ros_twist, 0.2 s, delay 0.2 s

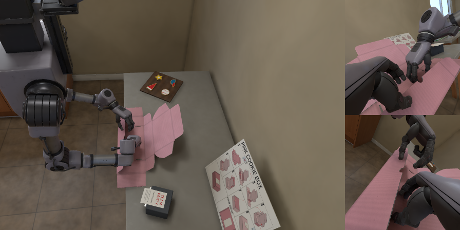R 327 -35 18, 9 -1 -100, 27 96 1, 42, tips 14 19 124, 23 76 125, 5 75 126, -11 40 66, -27 38 60. L 305 77 69, 8 -51 -86, -78 51 -38, 39, tips 16 -21 124, 23 -75 125, 5 -75 125, -11 -40 66, -27 -38 59. Base. Camera 266 -819 1252, 22 61 -76, 97 -24 8

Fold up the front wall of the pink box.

right_twist: {linear: {x: 0.000, y: 0.000, z: 0.000}, angular: {x: 0.00, y: 0.00, z: 0.00}}
right_gripper: {position: 0.040}
right_thumb: {thumb_x: 0.000, thumb_y: 0.000, thumb_z: 0.000}
right_index: {index_x: 0.000, index_y: 0.000, index_z: 0.000}
right_middle: {middle_x: 0.000, middle_y: 0.000, middle_z: 0.000}
right_ring: {ring_x: 0.000, ring_y: 0.000, ring_z: 0.000}
right_little: {little_x: 0.000, little_y: 0.000, little_z: 0.000}
left_twist: {linear: {x: -0.086, y: 0.010, z: 0.026}, angular: {x: -0.19, y: -0.29, z: 0.01}}
left_gripper: {position: 0.034}
left_thumb: {thumb_x: -0.002, thumb_y: 0.007, thumb_z: -0.001}
left_index: {index_x: 0.000, index_y: 0.000, index_z: 0.000}
left_middle: {middle_x: 0.000, middle_y: 0.000, middle_z: 0.000}
left_ring: {ring_x: 0.000, ring_y: 0.000, ring_z: 0.000}
left_little: {little_x: 0.000, little_y: 0.000, little_z: 0.000}
cmd_vel: {linear: {x: 0.000, y: 0.000}, angular: {z: 0.00}}
